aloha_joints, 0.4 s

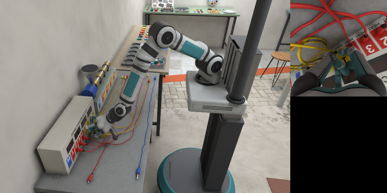R joints -31 51 104 49 -26 -26, 673 268 45, 71 4 -70, 70 4 71, 38, tips 0 28 100, 6 3 141, 16 22 107, -17 21 107, -15 -2 147. Torso joints 736. Base. Camera 290 1096 872, 9 -82 -56, -99 -11 0
[-0.536, 0.893, 1.820, 0.861, -0.453, -0.458, 0.24, 0.000, 0.028, 0.100, 0.006, 0.003, 0.141, 0.016, 0.022, 0.107, -0.017, 0.021, 0.107, -0.015, -0.002, 0.147, 0.736, 0.000, 0.000, 0.000]

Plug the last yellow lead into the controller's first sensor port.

[-0.526, 0.905, 1.789, 0.878, -0.438, -0.486, 0.24, 0.000, 0.028, 0.100, -0.011, 0.001, 0.130, 0.016, 0.021, 0.108, -0.016, 0.022, 0.108, 0.005, 0.002, 0.134, 0.736, 0.000, 0.000, 0.000]
